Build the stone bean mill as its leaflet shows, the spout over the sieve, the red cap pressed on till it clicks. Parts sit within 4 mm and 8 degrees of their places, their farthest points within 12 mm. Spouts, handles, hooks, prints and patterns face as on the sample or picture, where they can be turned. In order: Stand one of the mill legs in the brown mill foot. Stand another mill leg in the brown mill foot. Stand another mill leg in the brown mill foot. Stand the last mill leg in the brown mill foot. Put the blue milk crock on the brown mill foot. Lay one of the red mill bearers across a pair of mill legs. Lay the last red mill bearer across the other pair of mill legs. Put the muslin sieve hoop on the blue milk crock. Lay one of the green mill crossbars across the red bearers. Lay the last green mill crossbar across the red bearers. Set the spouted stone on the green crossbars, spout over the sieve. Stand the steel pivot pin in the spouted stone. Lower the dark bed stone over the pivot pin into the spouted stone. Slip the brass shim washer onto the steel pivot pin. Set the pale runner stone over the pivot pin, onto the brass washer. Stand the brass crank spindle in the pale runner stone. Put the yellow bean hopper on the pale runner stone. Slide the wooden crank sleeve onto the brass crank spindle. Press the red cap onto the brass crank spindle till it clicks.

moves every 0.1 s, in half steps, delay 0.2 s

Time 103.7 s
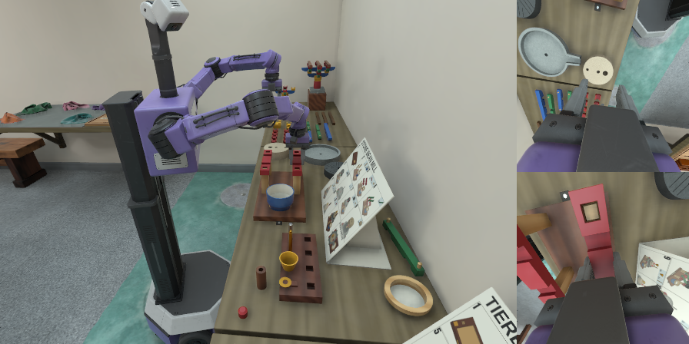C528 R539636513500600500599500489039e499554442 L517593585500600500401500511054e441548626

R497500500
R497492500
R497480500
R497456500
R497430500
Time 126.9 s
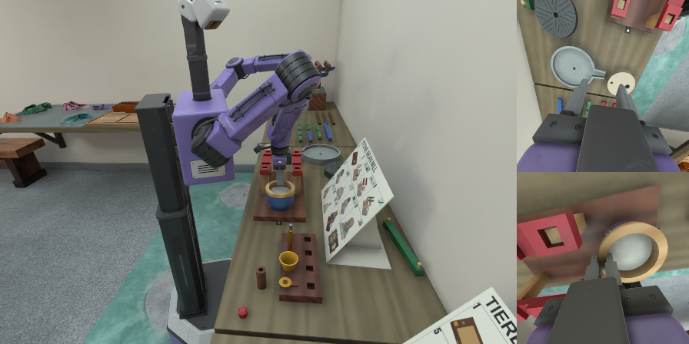C528 R520643485501600500489500401014e523531423 L548593571500600500400500507054e471548609

hold
L497502500
hold
hold
R497506500500500500517
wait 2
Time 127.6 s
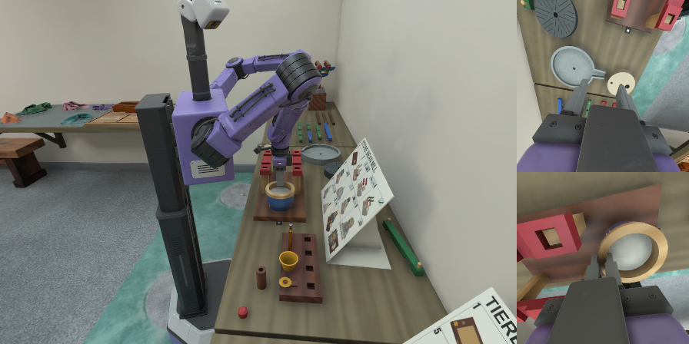C528 R520643485501600500489500401014e523531423 L548593571500600500400500507054e471548609

hold
R497496500
R497486500
R497466500
R497444500
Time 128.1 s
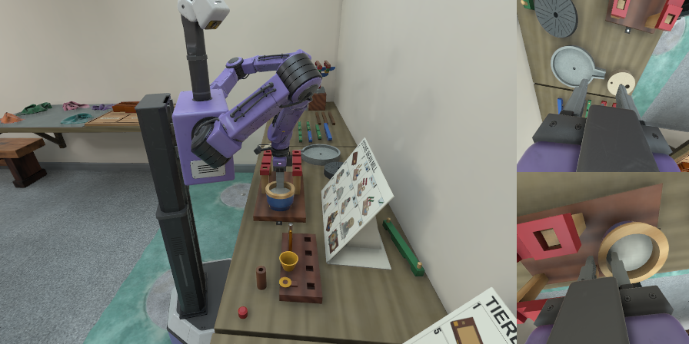C528 R520644485501600500489500401031e523531423 L548593571500600500400500507054e471548609

R502420491500500500491e479482446
R514402478500498500500e473484419
R534404450500496503500e473498392
R557424422500492506500e475520375
R572448398499490507500e477538370
